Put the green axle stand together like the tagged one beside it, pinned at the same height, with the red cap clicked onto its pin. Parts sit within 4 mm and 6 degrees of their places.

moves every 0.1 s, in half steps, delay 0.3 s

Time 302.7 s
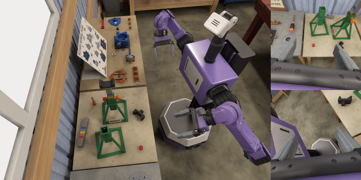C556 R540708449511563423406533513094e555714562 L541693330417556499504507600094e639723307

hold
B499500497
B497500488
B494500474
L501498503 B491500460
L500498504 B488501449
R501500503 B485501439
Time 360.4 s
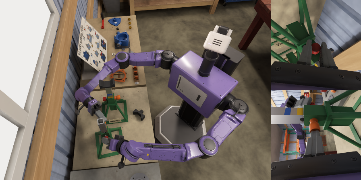C556 R451732354566514426473596494000e472718455 L454733328431559542431430484023e575712312

R498500515 L500498500
R496500519
R497498517 L499498497
hold
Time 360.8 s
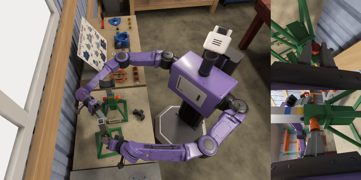C556 R451733355566514426473596494000e472718456 L454733328431558543431430484023e575713312

hold
hold
R500500500
hold
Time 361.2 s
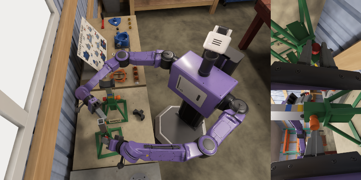C556 R451732357566514426473596494000e473718458 L454733328431558543431430485023e574713312

hold
hold
L500498496
hold
L501498494
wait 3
L500498496500500500540
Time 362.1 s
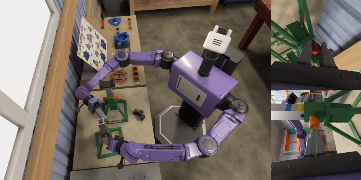C556 R451732357566514426473596494000e473718458 L454733327431558543431430485023e575713312

L500498496500500500540
L501498498500500500540
R500500500 L502500501500500500535
hold
L500500500
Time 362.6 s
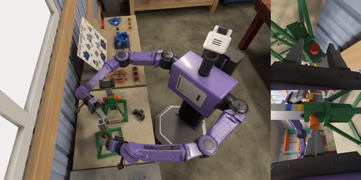C556 R451732357566514426473596494000e473718458 L454733327431558543431430485063e574712312

L504498493
R499500502 L512492484
R497500505 L529484466497502498500
R496498511 L553476447491506492500
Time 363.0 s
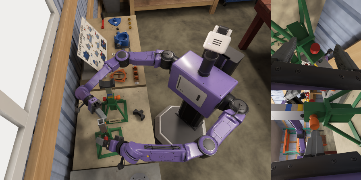C556 R451732357566514426473596494000e473718458 L454733327431558543431430485094e575712312

R493498517 L577480454482516483500
R492498523 L594492484472524473500
R489498528 L603506521463534463500e527460485
R485498535 L606516548459538458500e516462493
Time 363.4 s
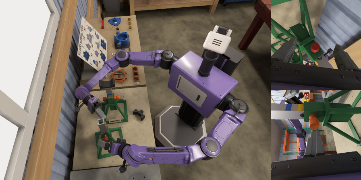C556 R450733358566514426473596494000e473718458 L459731322433561543429431487094e577711310

R482496540 L607522563461542455500e512458502
R480492544 L604524573463542456500e502460508
R479484541 L601526582467542456500e497460514
R481472538 L596528594469542457500e488464521
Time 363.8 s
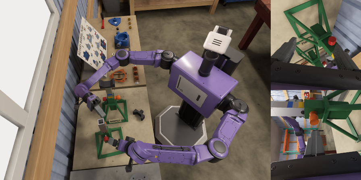C556 R448732363566514426473596494000e473718461 L476732325455580539417447515094e583704306

R483462530 L590530609473540459500e482468527
R484456523 L583530618478538462500
R485452519 L572532628481536464500
R486454517 L559534635485534466500
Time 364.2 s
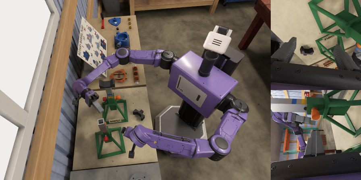C556 R445729369566514426473596494000e473717463 L490735339482593531413470540094e582698309

R487458515 L534536639485530469500
R488464514 L501536641490524473500e421500600
R490470510 L477544630491518479500e418516608
R491476508 L466560612494512485500e425536600
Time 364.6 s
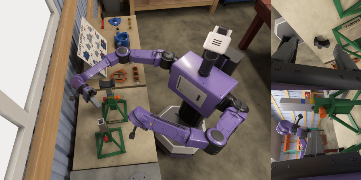C556 R443722372566514426473596494000e473714463 L500740358504597524419489557094e576694316

R494480506 L473570584
R498486503 L486568554499504497500
R499490502 L496552528
hold
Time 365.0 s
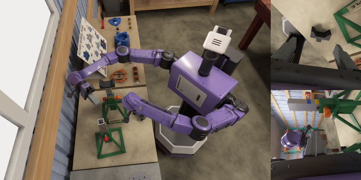C556 R441718373566514426473596494000e473713463 L496748377516597519423500564094e564698332

hold
hold
L500502500
hold
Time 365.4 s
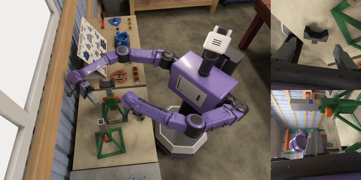C556 R441717374566514426473596494000e473712463 L496755380516597519424500565094e563701333

hold
L505520503
L508542507
L512562511
L514572512
L513570514
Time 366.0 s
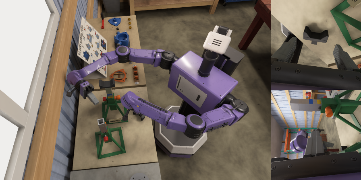C556 R441717374566514426473596494000e473712463 L496756380516597519424500565094e563702333

L511564513
L508550509
L507538508e501522494
hold
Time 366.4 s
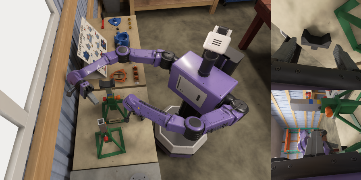C556 R441717374566514426473596494000e473712463 L497765382516597519424500565094e562705332

L502512501
hold
hold
hold
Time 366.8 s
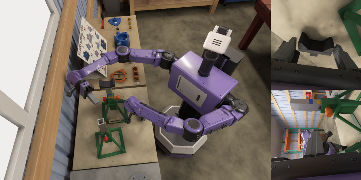C556 R441717374566514426473596494000e473712463 L499773383516597519424500565094e562709331

L500498500500500500460
L500498500500500500460
L500498500500500500460
L500498500500500500490
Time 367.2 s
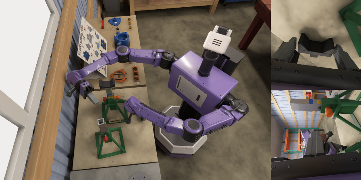C556 R441717374566514426473596494000e473712463 L499773383516597519424500565092e562709331

L500496500500500500490
L500484500500500500490
L499464497499500502500
L496428495499500511500
L492396493498502520500e520446481
L485370489495506534500
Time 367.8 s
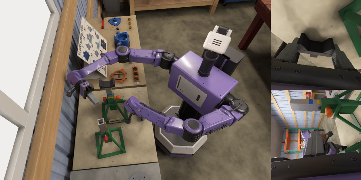C556 R441717374566514426473596494000e473712463 L498772383516597519424500565080e562708331

L479360484491508543500
L475358479489510551500
L473358478489510556500e547434465
L472356477486512557500e548442468
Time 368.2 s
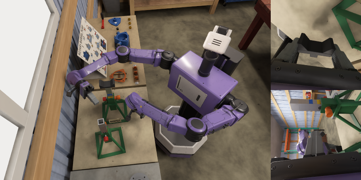C556 R441717374566514426473596494000e473712463 L497760382508598517424495565080e565702329

L472356477485512558500e548448472
L470356476484510557500e547450478
L471356474481510558500e545454482
L469358473478508559500e542458482
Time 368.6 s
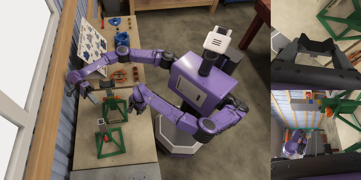C556 R441717374566514426473596494000e473712463 L493736379477597511433477571080e573689323

L467358470477508561500
L464362466477508561500
L463366460474508561500e536478481
L458376453471506564500e532490479
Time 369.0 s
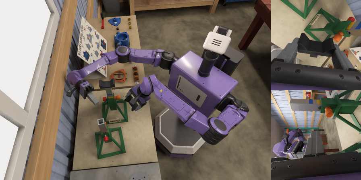C556 R441717374566514426473596494000e473712463 L488714375449586503446466577080e580682320

L453388446468504565500e527500476
L444406436467502566500e521514471
L438426426466502568500
L432448418464500567500
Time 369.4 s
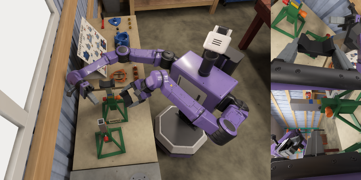C556 R441717374566514426473596494000e473712463 L481695369424565495461462584080e585679317

L428462409464498564500e503544467
L423466404467496559500e492552473
L422468398468494553500e485556478
L428486404475496541500e481554485
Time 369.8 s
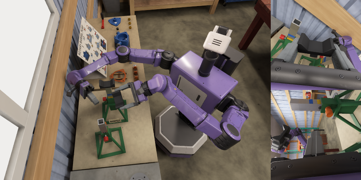C556 R441717374566514426473596494000e473712463 L472683357407533486475466591080e587683313

L439510417482496529500
L458532444490498517500
L477542468
L491536488
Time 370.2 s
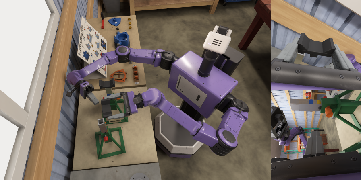C556 R441717374566514426473596494000e473712463 L460679343402505481481475595080e585691310

hold
hold
hold
L502498501
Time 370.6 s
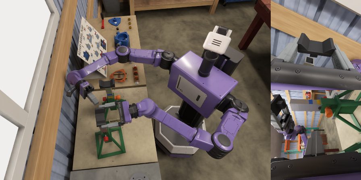C556 R441717374566514426473596494000e473712463 L456684337402499481481477596080e583696309

hold
hold
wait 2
L502496501
hold
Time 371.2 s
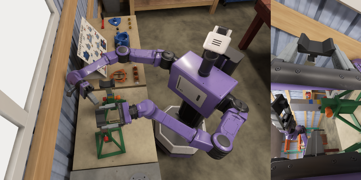C556 R441717374566514426473596494000e473712463 L456685337402499480481477595080e583696309

hold
L502500501499500502500
L503504502
L502508501500500504500
L502510501
L502512501
L502510501
L502510501
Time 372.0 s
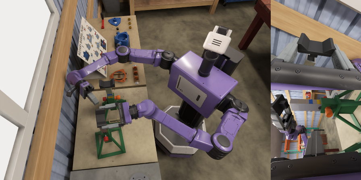C556 R441717374566514426473596494000e473712463 L456686337402498480481477596080e583697308

L504506498
L506504497
L507502495
L507502495
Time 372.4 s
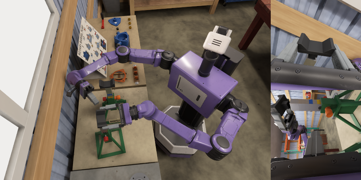C556 R441717374566514426473596494000e473712463 L456688337402497480482477596080e583698308

hold
L503502499
L499504502
L498506503496500495500e495498504
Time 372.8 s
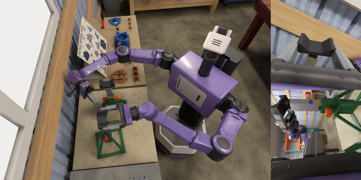C556 R441717374566514426473596494000e473712463 L457688337402497480482477596080e584698307

L494508506490500485500e497482510
L492508507484500475500e495464518
L489508507483500470500
L489510507482500467500
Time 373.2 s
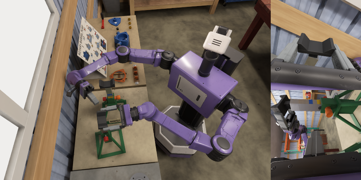C556 R441717374566514426473596494000e473712463 L457689337402498480481478596080e584698307

L489510507482500467500
L491512504483498470500
L494512503487500474500
L496510502491500483500
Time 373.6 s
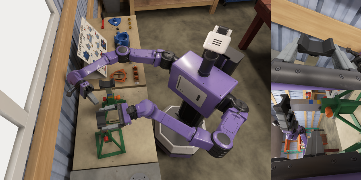C556 R441717374566514426473596494000e473712463 L455691338403512480479489597080e583691311

L499508502496500491500
hold
hold
hold
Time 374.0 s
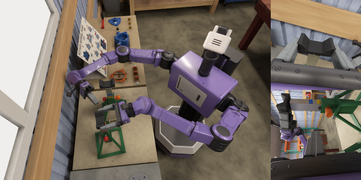C556 R441717374566514426473596494000e473712463 L454693338405523479478499598080e582687315

hold
R502500501500500500540 L502498501500500500514
R502500501500500500540
R502500501500500500540
R500500500500500500540 L500502500
